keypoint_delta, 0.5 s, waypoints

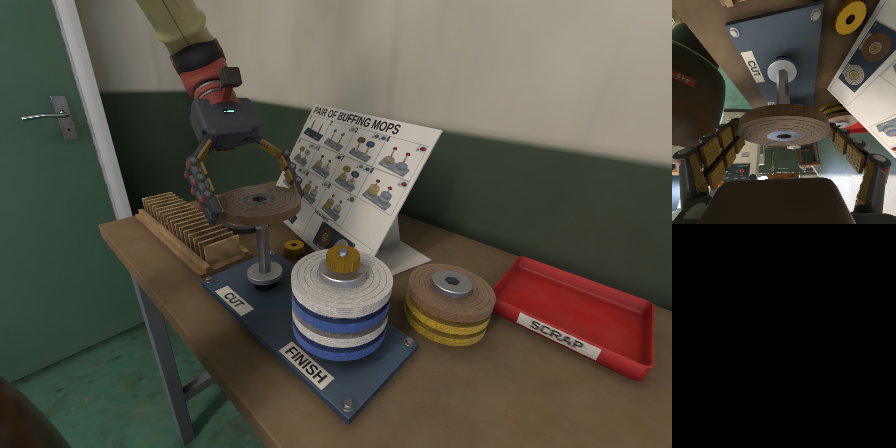R -106 186 435, 44 71 -55, 78 0 63, 123. Base. Camera 344, 2 44 90, 100 -4 0

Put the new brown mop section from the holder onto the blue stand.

R501562500509500506493500493
